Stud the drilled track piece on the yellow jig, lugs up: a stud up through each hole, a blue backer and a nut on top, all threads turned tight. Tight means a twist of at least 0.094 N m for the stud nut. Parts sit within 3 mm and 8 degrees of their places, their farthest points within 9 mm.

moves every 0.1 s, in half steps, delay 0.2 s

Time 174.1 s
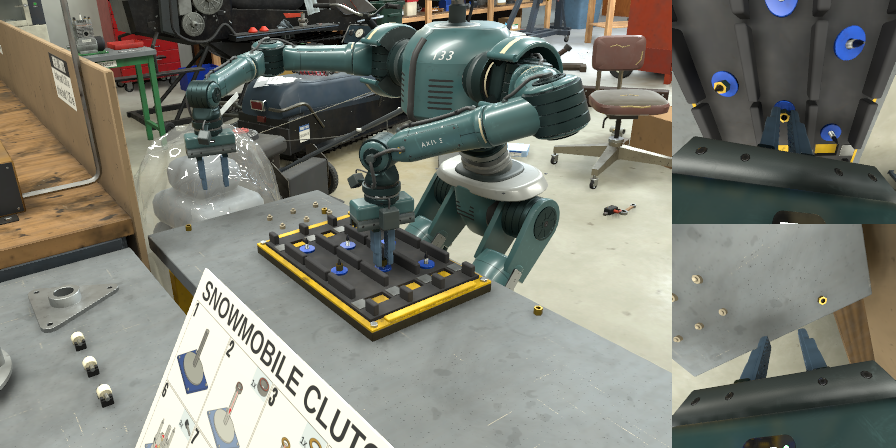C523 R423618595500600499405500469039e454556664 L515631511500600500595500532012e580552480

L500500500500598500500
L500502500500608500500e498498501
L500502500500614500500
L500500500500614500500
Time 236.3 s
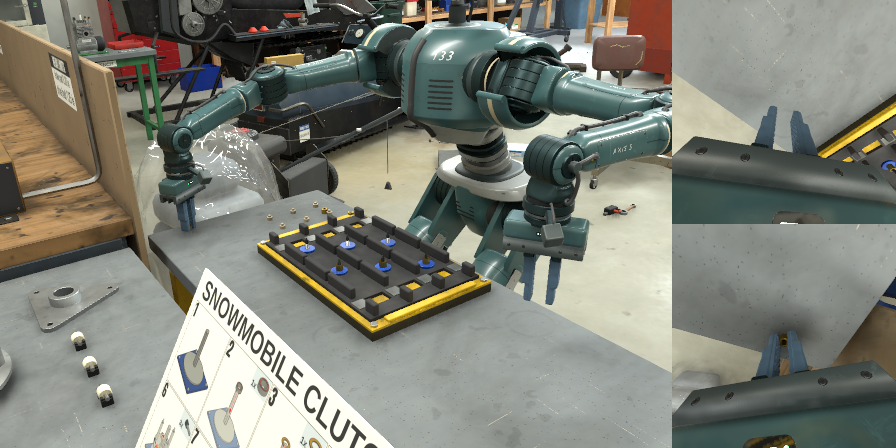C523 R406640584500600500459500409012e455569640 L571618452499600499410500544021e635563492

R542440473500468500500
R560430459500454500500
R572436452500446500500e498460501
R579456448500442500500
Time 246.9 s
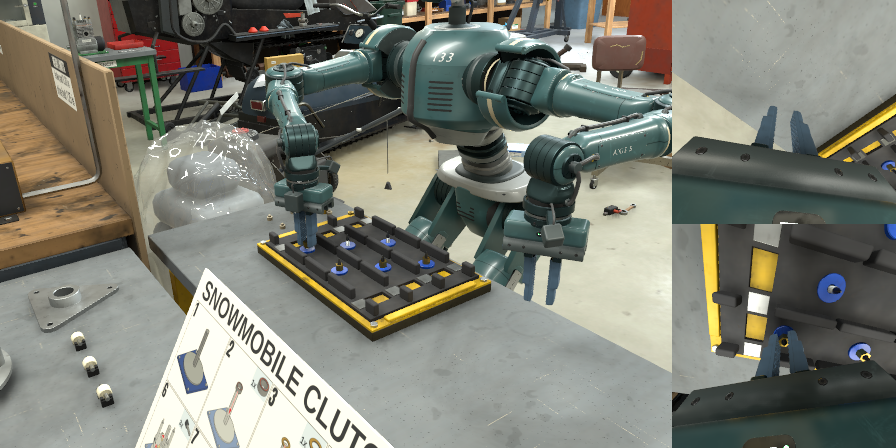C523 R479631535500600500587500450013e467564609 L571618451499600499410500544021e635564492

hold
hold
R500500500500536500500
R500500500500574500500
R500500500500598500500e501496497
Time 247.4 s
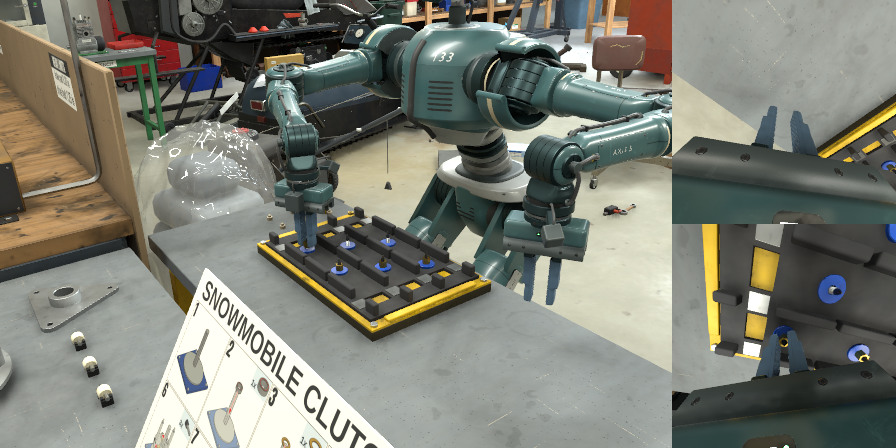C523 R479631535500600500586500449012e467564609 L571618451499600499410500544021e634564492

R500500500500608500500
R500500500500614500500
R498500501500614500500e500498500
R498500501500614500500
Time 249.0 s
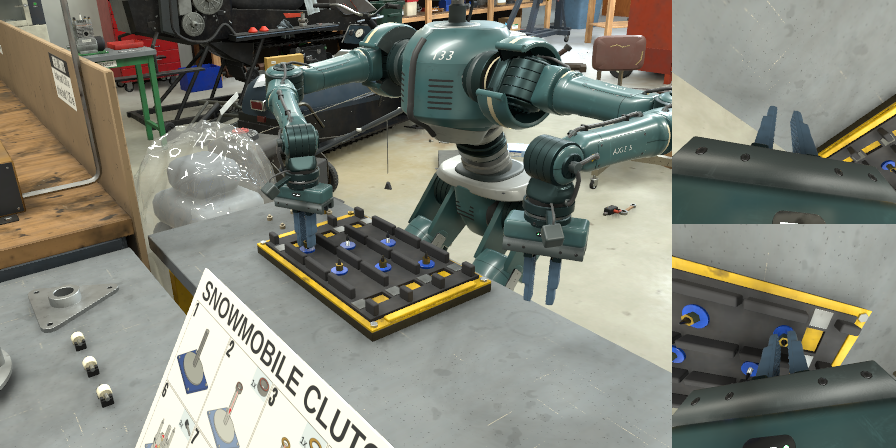C523 R478631535500600499419500559012e467564609 L571618451499600499410500544021e634563492

R501500502500616500500
R501500502502614499500e502498499
R503500501500614500500 Le499496498
R503500501500614500500e500496500
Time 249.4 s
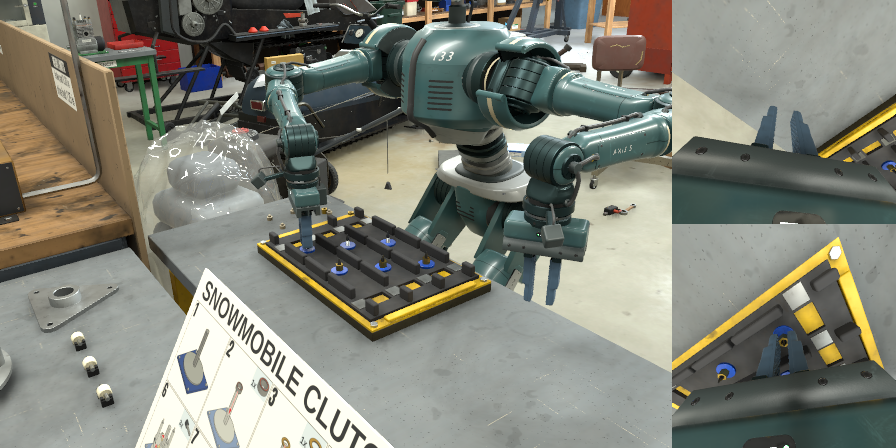C523 R478631535500600499479501598012e467564609 L571618451499600499410500544021e634563492

R502500499500612500500
R502500499499604498500
R502500499499590498510e499498503
R502500499500554500507
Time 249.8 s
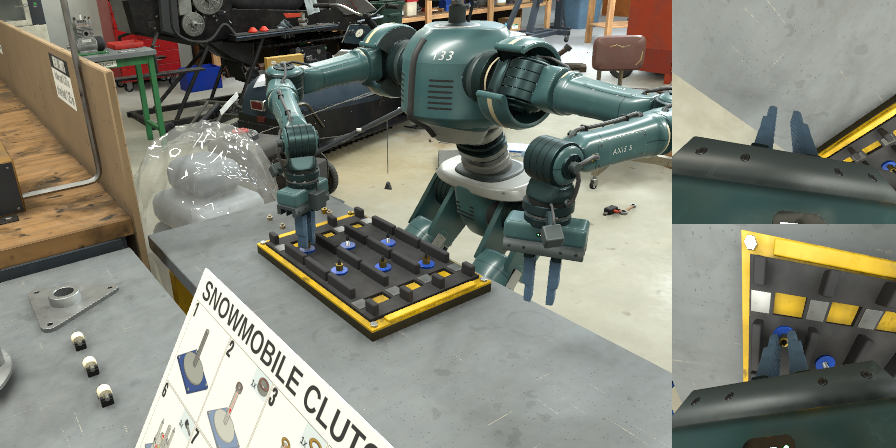C523 R478631535500600500565500576012e467563609 L571618451499600499410500544021e634563492

R500500500500514500500
R500500500500466500500
R500500500500430500500
R500500500500404500500
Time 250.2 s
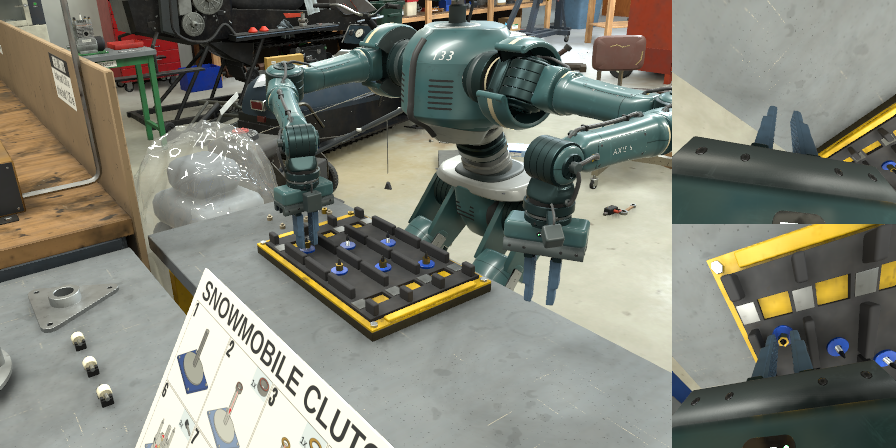C523 R479631535500600500585500552019e467563609 L571618451499600499410500544021e634563492

R498500501500392500500e499498503
R498500501500386500500
R500500500500386500500
R502502499500386500500e501500497
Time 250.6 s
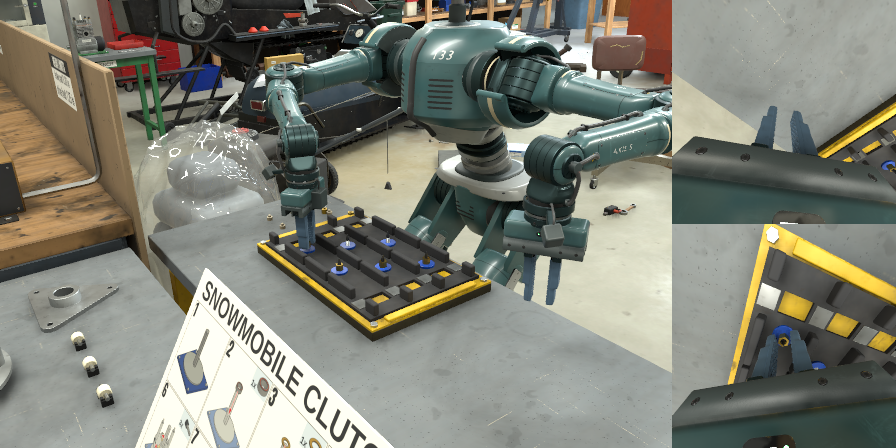C523 R478631535500600499529500596019e467564609 L571618451499600499410500544021e634563492

R500500500500386500500
R500500500500384500500
R500500500500386500500e501498497
R500500500500386500500
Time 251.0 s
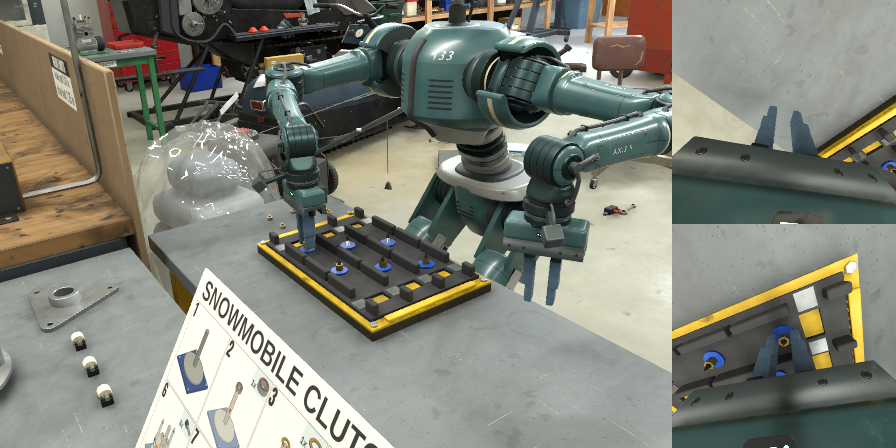C523 R479631535500600499458501591019e467564609 L571618451499600499410500544021e634563492

R500498500498384501500
R500500500500384500500
R498500501501384502500e502498495
R500500500501386502500
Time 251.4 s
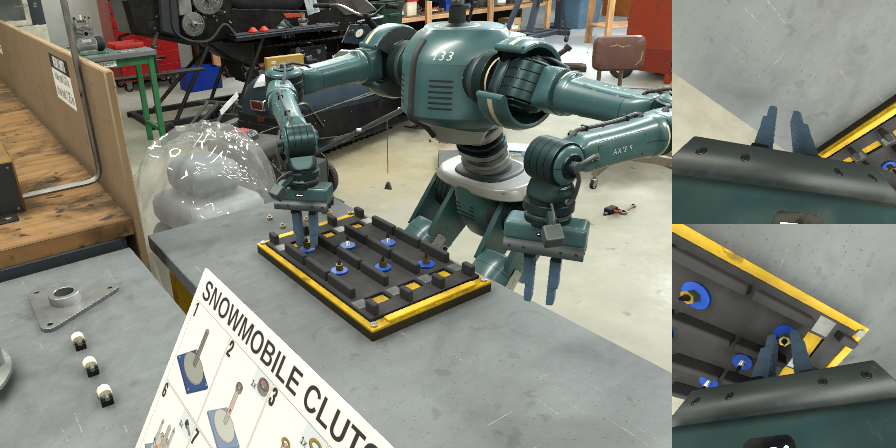C523 R479631535500600499402501519019e467564609 L571618451499600499410500544021e634563492

R500500500500386500500
R500500500500386500500e501498497
R500500500500386500500
R502500499500384500500
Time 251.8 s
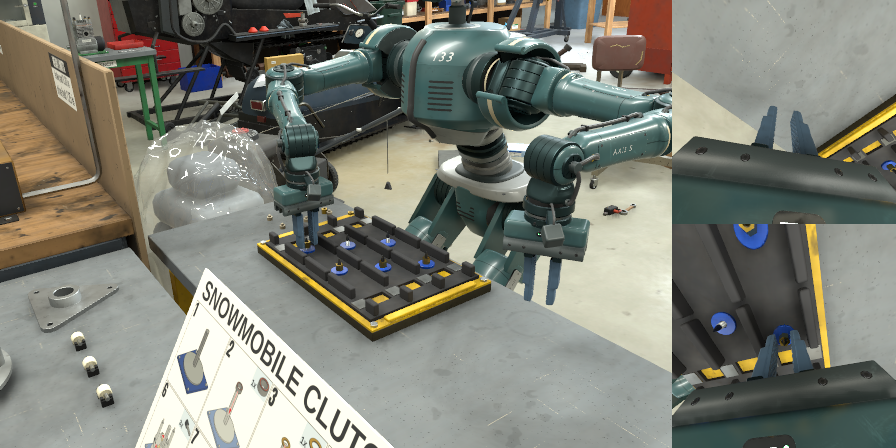C523 R478631535500600500420500440019e467564609 L571618451499600499410500544021e634564492

R500502500500384500500e500500500
R500500500500386500500
R500498500500386500500
R500500500500384500500e500502500
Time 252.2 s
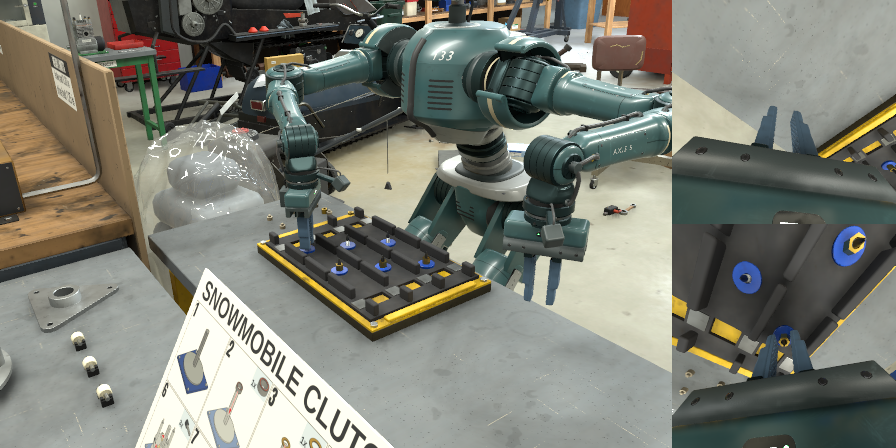C523 R479631535500600500481500402019e467564609 L571618451499600499410500544021e634563492

R500500500500388500500
R500500500498398501500
R500500500500412500487e500496500
R500500500500446500500
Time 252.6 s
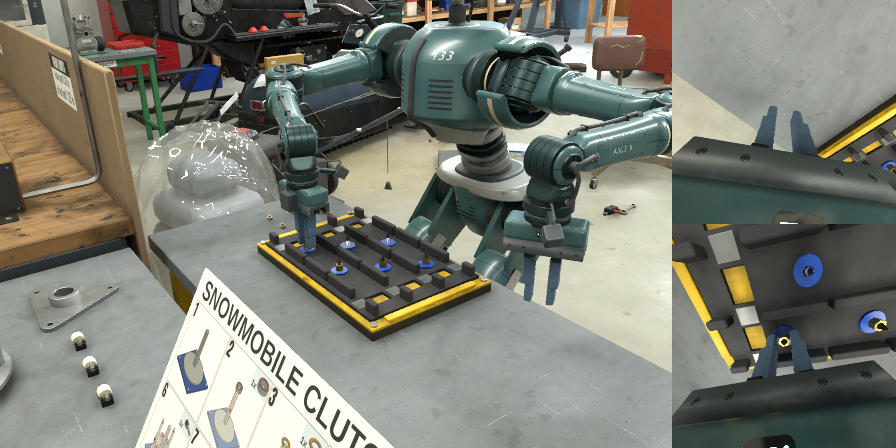C523 R478631535500600500559500419019e467564609 L571618451499600499410500544021e634563492

R500500500500478500500
hold
hold
hold
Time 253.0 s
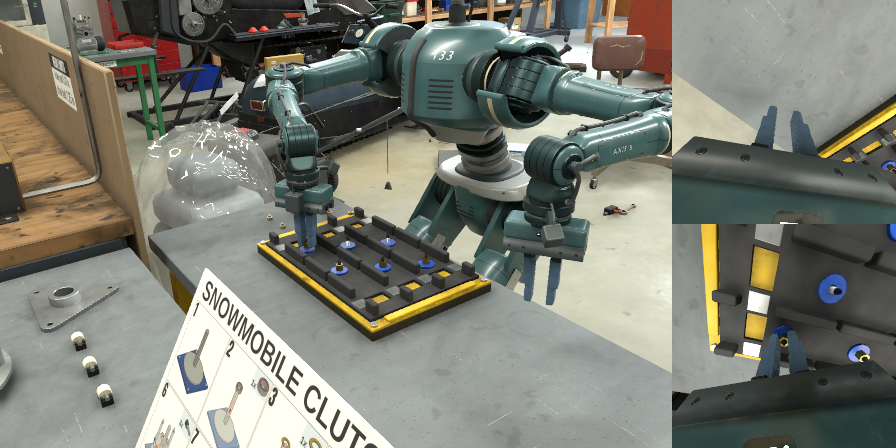C523 R479631535500600499587500451012e467564609 L571618451499600499410500544021e634563492

hold
R500500500500536500500
R500500500500574500500
R500500500500598500500e500498500
R500500500500608500500
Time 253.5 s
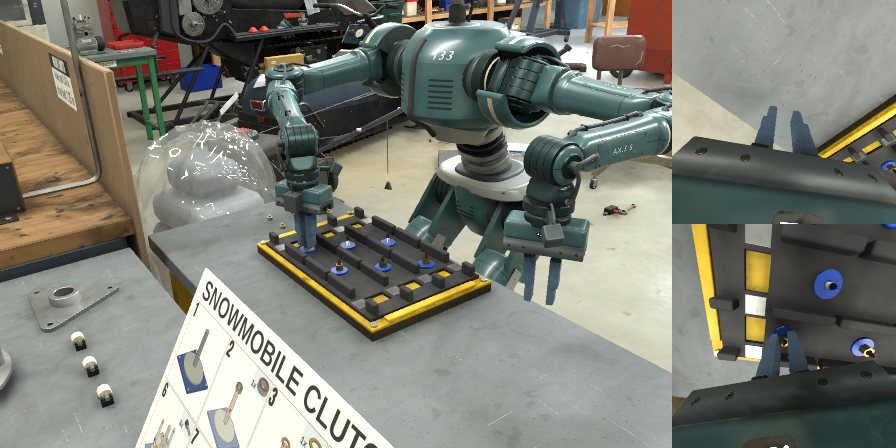C523 R479631535500600499582500443012e467564609 L571618451499600499410500544021e634563492

R500500500500612500500
R500500500500614500500e501498497
R500500500500616500500
R500500500500616500500
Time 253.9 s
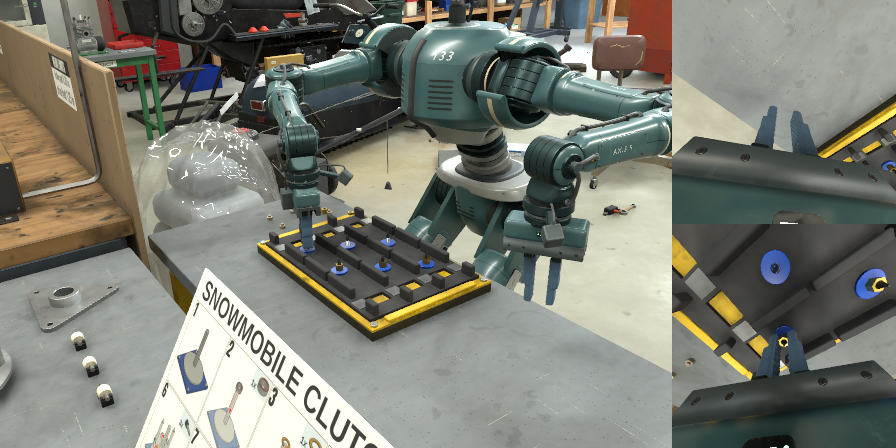C523 R479631535500600499510499401012e467564609 L571618451499600499410500544021e634563492

R500500500499614498500e499498503
R500500500499614498500
R500500500500616500500
R500500500502616499500e501498502
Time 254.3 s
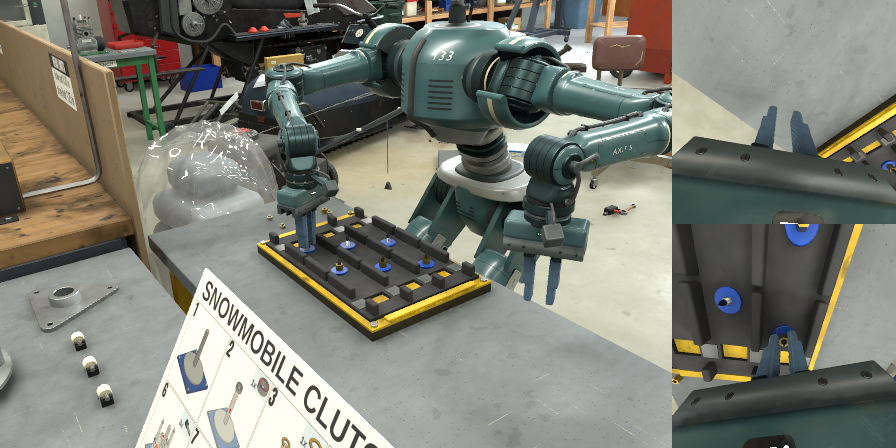C523 R479631535500600499433499426012e467564609 L571618451499600499410500544021e634563492

R500500500500616500500
R501500502500614500500
R501500502500614500500e499498503
R501500502499614498500 Le497506499
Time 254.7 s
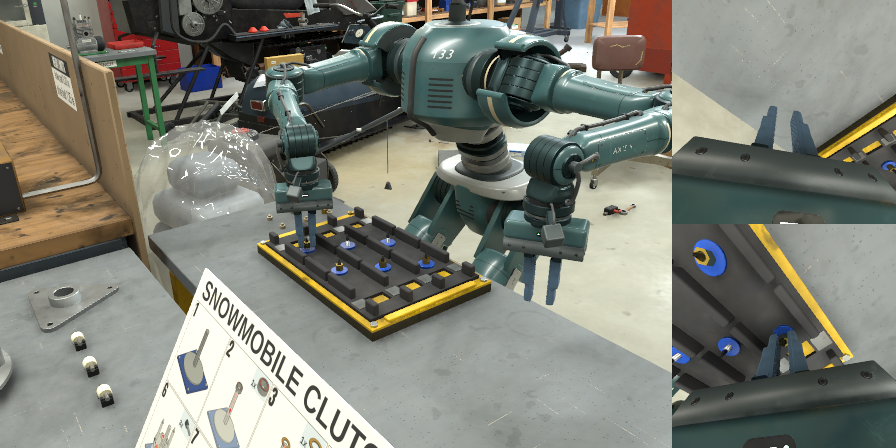C523 R479631535500600499401500490012e467564609 L571618451499600499410500544021e634562492

R501500502499614498500e498496501
R501500502501616497500
R501500502502616499500
R501500502500614500500e500498500
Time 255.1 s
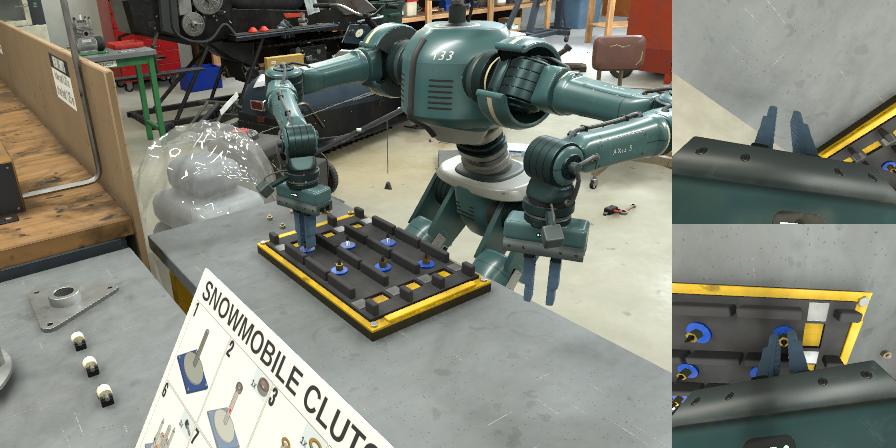C523 R478631535500600499432501574012e467564609 L571618451499600499410500544021e634563492

R500500500500614500500
R500500500499616498500e500498496
R500500500500616500500 Le499502498
R500500500500612500500
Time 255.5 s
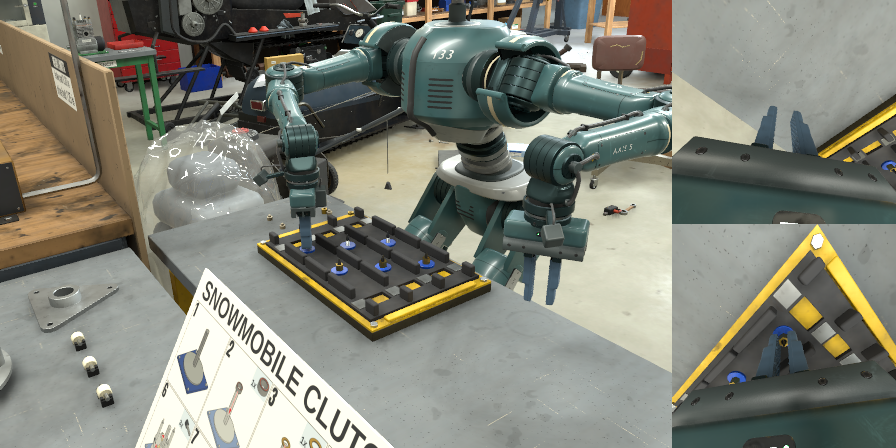C523 R478631535500600499509501600012e467564609 L571618451499600499410500544021e634562492

R500500500500604500500
R500500500500590500510
R500500500500554500507
R500500500500514500500
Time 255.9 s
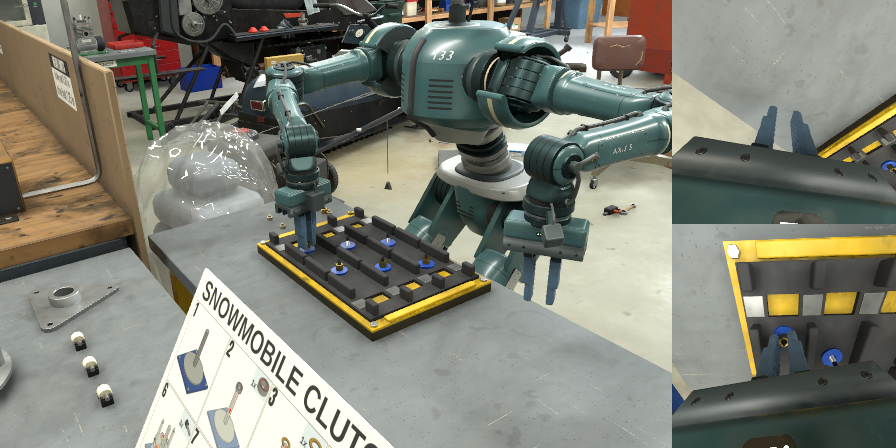C523 R478631535500600500577500564012e467563609 L571618451499600499410500544021e634563492

R500500500500466500500
R500500500500430500500e499496503
R500500500500406500500
R500500500500392500500
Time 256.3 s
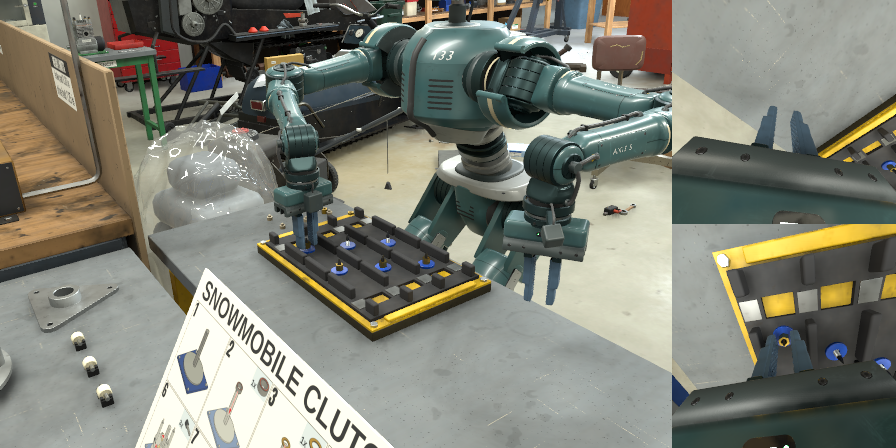C523 R478631535500600500580500559019e467564609 L571618451499600499410500544021e634563492

R500500500500386500500e500500500
R500500500500386500500
R500500500500384500500
R500500500500384500500e499500503
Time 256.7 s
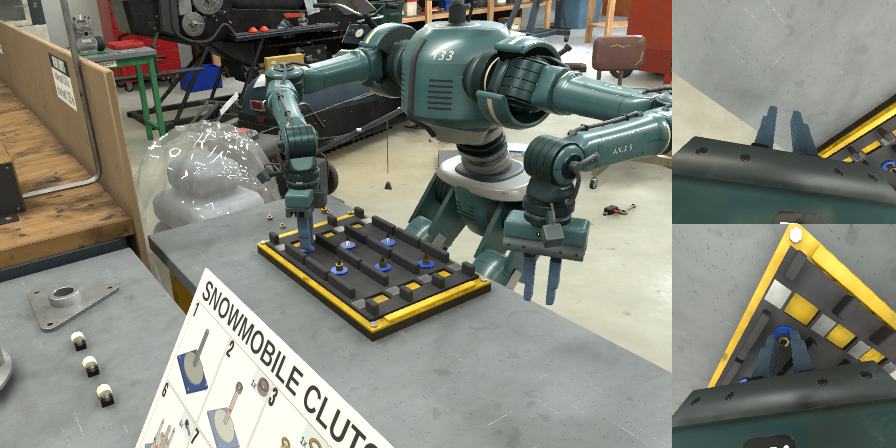C523 R478631535500600499509501600019e467564609 L571618451499600499410500544021e634563492

R500500500500386500500
R500500500500386500500
R500500500500386500500e501498497
R500500500501384502500
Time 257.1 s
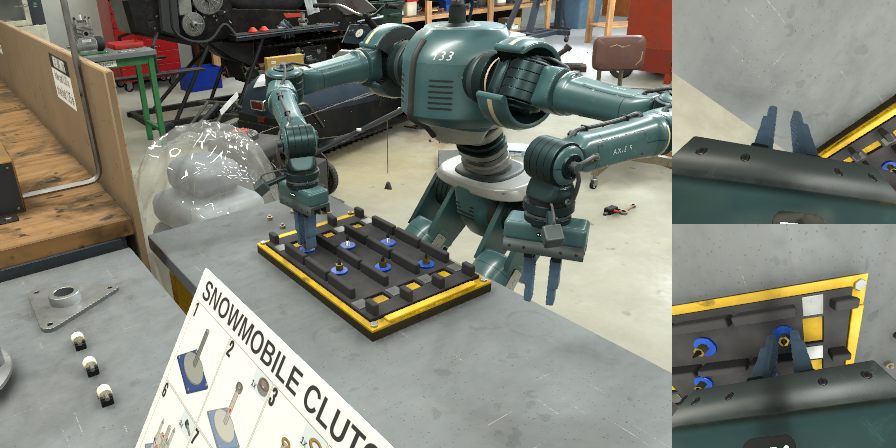C523 R479631535500600499432501573019e467564609 L571618451499600499410500544021e634563492

R500500500501386502500
R500500500500386500500e500500500
R500500500500384500500
R500500500500384500500
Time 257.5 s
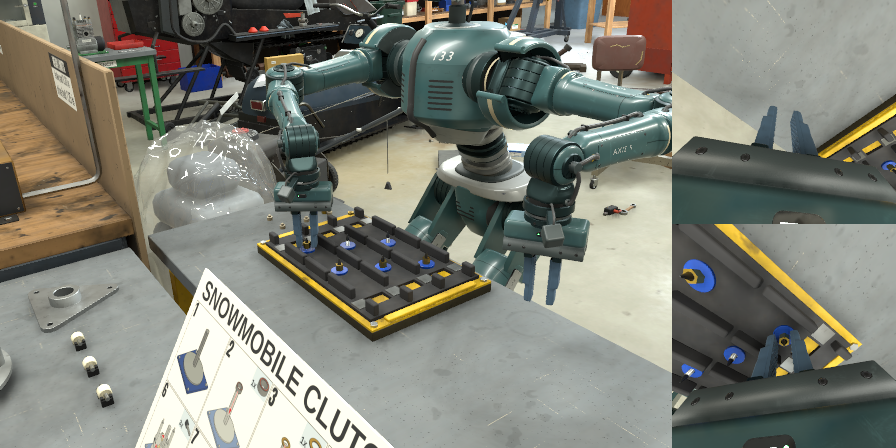C523 R479631535500600500400500499019e467564609 L571618451499600499410500544021e634563492

R501502502500384500500e499498503
R500500500500386500500
R500500500500386500500
R500502500500384500500
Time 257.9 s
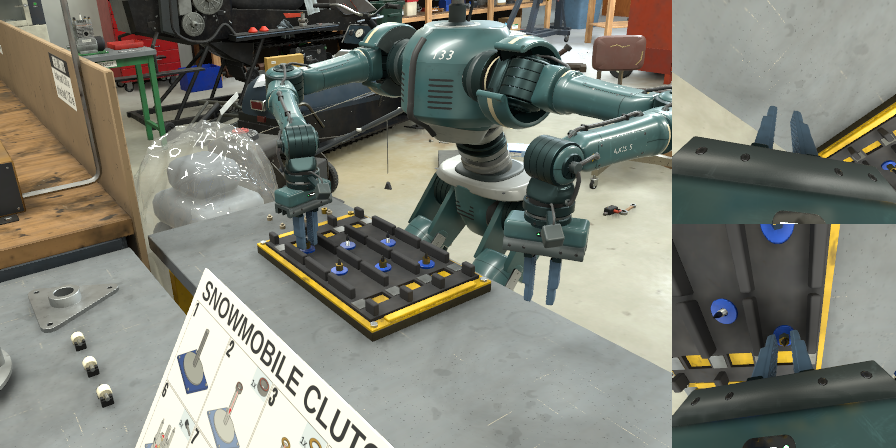C523 R479631535500600499434500425019e467564609 L571618451499600499410500544021e634563492

R500500500500386500500e499496503
R500498500500386500500
R500498500498386501500
R500500500500386500500
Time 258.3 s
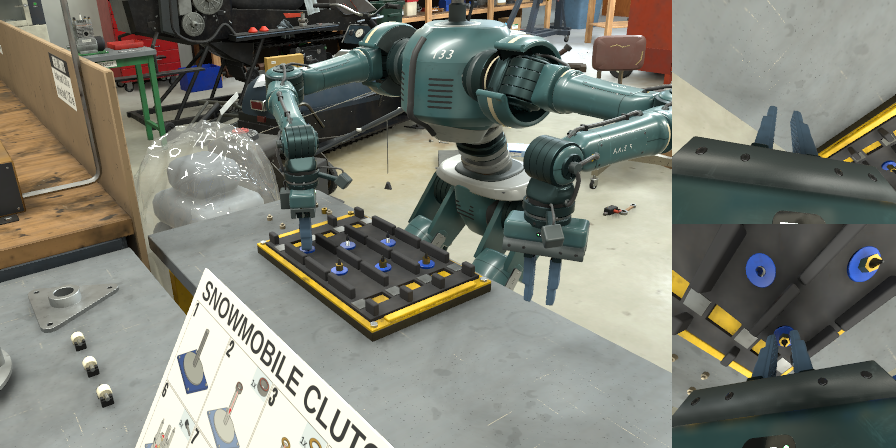C523 R479631535500600500501500400019e467564609 L571618451500600499410500544021e634562492

R500500500500396500500e500496500
R499500498500412500487
R500500500498446501500
R500500500500478500500
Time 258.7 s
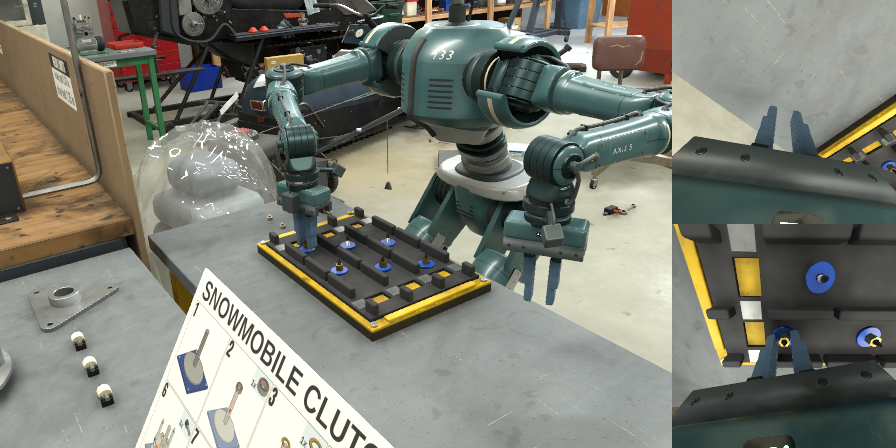C523 R479631535500600500578499437019e467564609 L571618451499600499410500544021e634563492

hold
hold
hold
hold
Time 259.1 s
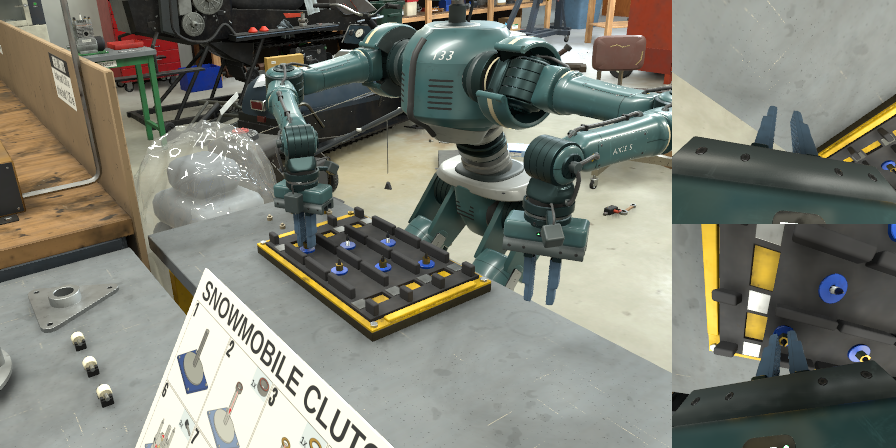C523 R478631535500600500587499451012e467564609 L571618451499600499410500544021e634563492

hold
R500500500500536500500
R500500500500574500500
R500500500500598500500e499496503
R500500500500608500500
R500500500500614500500
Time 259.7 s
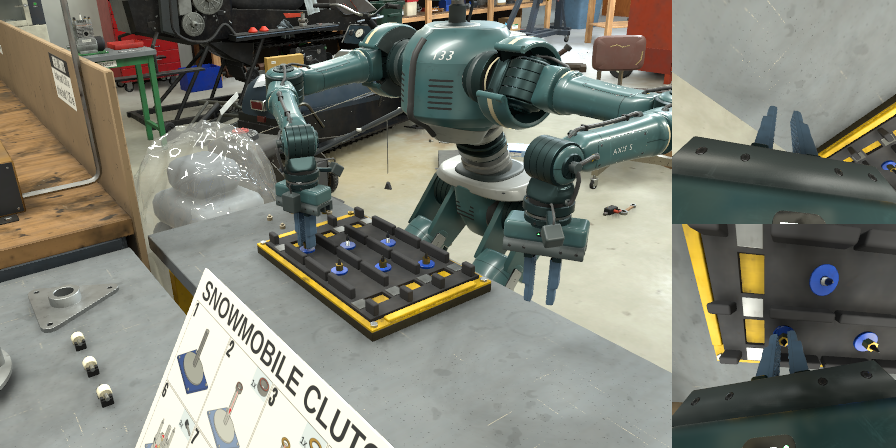C523 R478631535500600500572499430012e467565609 L571618451499600499410500544021e634563492

R500500500500614500500e500498500
R500500500500614500500
R500500500500616500500
R500500500500616500500e501498497
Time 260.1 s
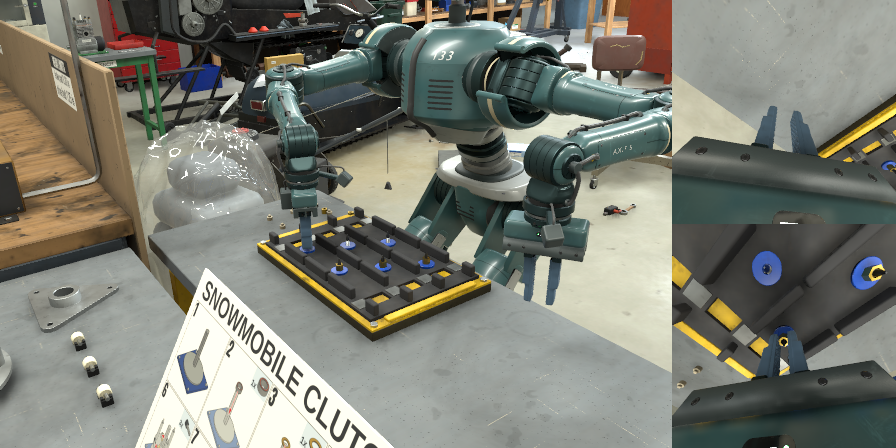C523 R478631535500600499510499400012e467564609 L571618451499600499410500544021e634563492

R500500500500614500500
R500500500500614500500
R500500500499616498500e499498503
R500500500499616498500
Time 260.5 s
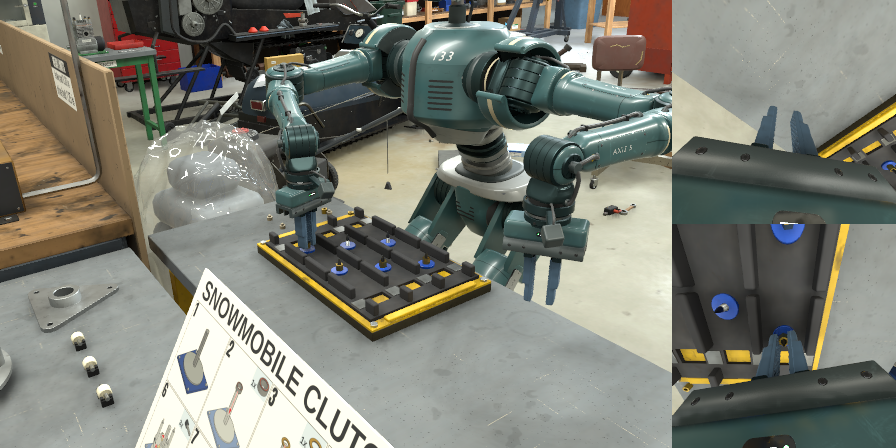C523 R479631535500600499426499433012e467564609 L571618451499600499410500544021e634563492

R500502500500614500500
R500500500500614500500e499498503
R500500500500614500500
R500500500500614500500
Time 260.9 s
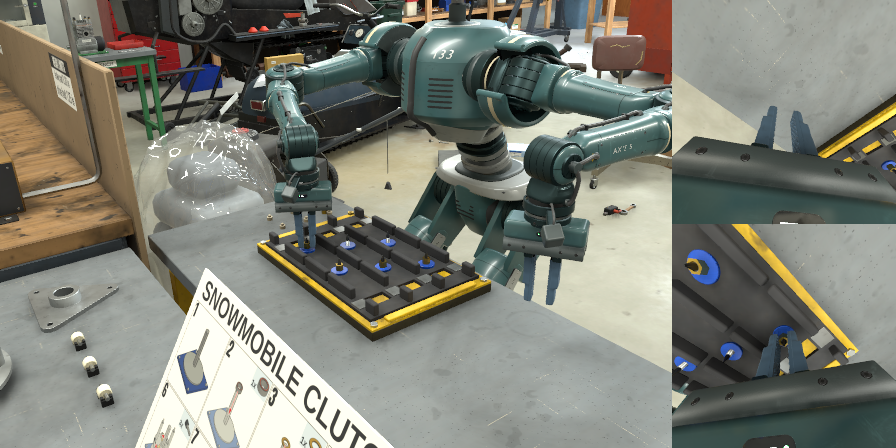C523 R479631535500600499401500510012e467564609 L571618451499600499410500544021e634562492

R500500500500616500500e501498497
R500500500499616498500
R500500500499616498500
R500500500500614500500e501496497
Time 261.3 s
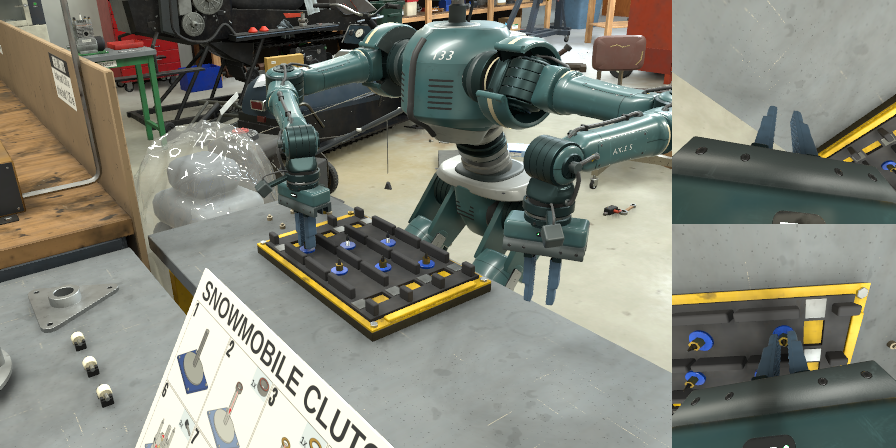C523 R479631535500600500441500580012e467564609 L571618451499600499410500544021e634563492

R500500500500614500500
R500500500500616500500
R500500500500614500500e501498497
R500500500500604500500
